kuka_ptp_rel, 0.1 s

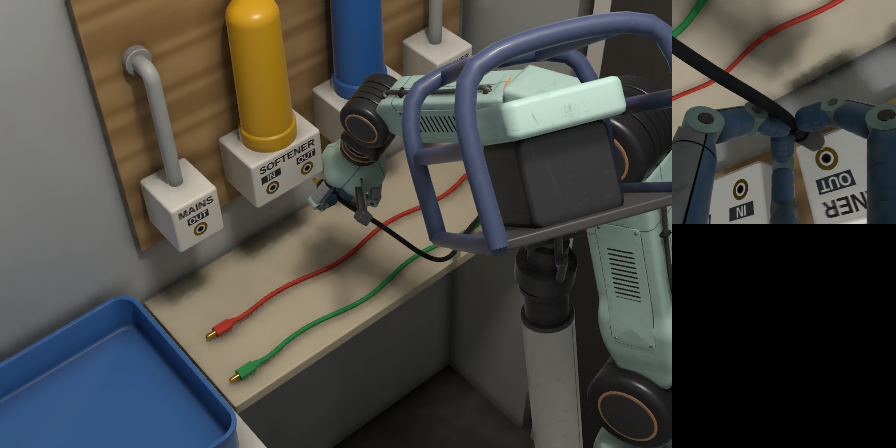R joints -14 -1 105 -12 43 -9, 485 89 184, 38 0 -93, 81 49 33, 4, tips 0 -3 132, 14 10 132, -8 4 130. Torso joints 125. Camera -422 738 1276, 57 -40 -72, -62 -78 -6

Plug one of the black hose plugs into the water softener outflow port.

PTP_REL {A1 -0.17, A2 0.12, A3 -0.17, A4 -0.34, A5 0.10, A6 0.91}
GRIP(0.0)
